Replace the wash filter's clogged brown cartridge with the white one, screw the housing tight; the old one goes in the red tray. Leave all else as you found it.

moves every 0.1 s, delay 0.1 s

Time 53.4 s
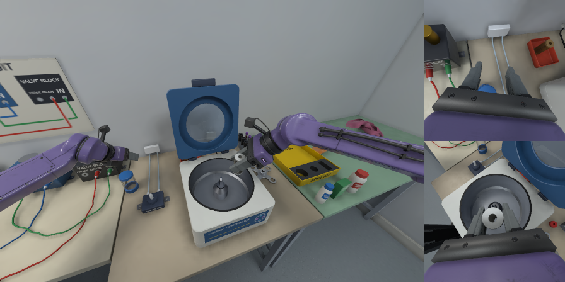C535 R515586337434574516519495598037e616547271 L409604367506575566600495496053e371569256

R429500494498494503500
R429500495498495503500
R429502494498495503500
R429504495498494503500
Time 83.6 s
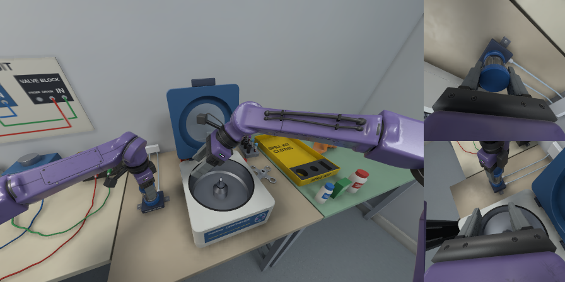C535 R487582330435576499496498600060e592534284 L439619334500600500433500574054e381567274

L500500500500556500490
L500500500500566500490
L500500500500570500490
L500500500500572500500
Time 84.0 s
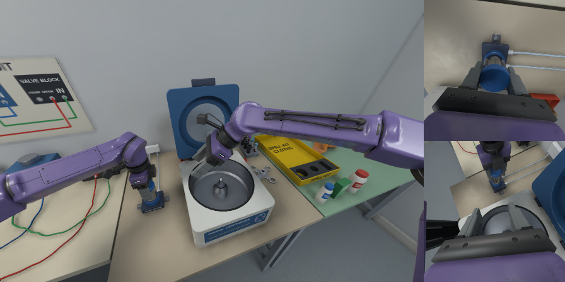C535 R487582330435576499496498600060e592534284 L439619334500600500487500599054e381566274

L500500500500572500500
L500500500500573500500
L500500500500572500500
L500500500500573500500
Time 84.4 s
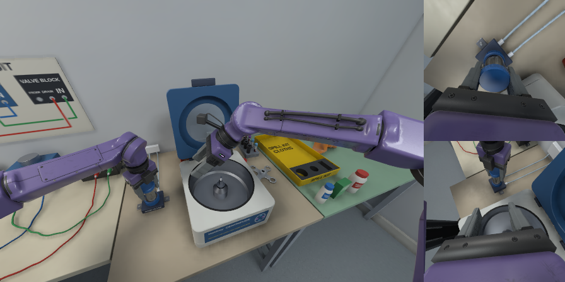C535 R487582330435576499496498600060e592534284 L439619334500600500564500577054e382563273

L500500500500572500500
L500500500501573500500
L500500501501573500500
L500500501501573500500
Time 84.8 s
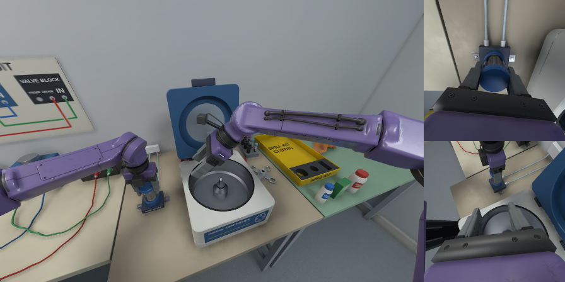C535 R487582330435576499496498600060e592534284 L439619334500600500600500506054e382561273

L500500501501572500500e500497499
L500500501501572500500
L500500501501572500500
L500500501501573500500
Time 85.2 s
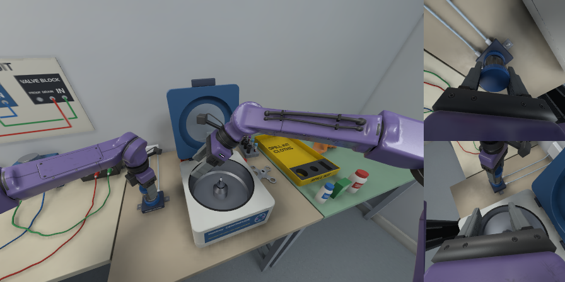C535 R487582330435576499496498600060e592535284 L439619334500600500573500431054e382559273

L500500501501573500500
L500500500501573500500
L500500500501573500500
L500500500501571500500
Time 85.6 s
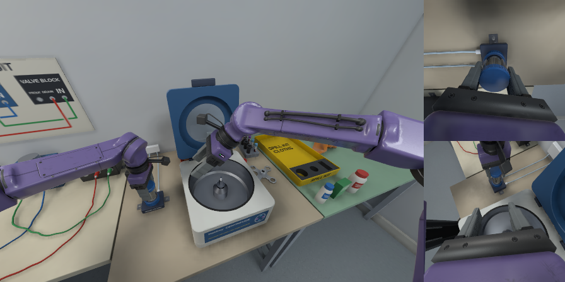C535 R487582330435576499496498600060e592534284 L439619334500600500499500400054e383557272

L500500500501566500500e500499499
L500500500501557499500
L500499500500540499500
L499500501500525500500
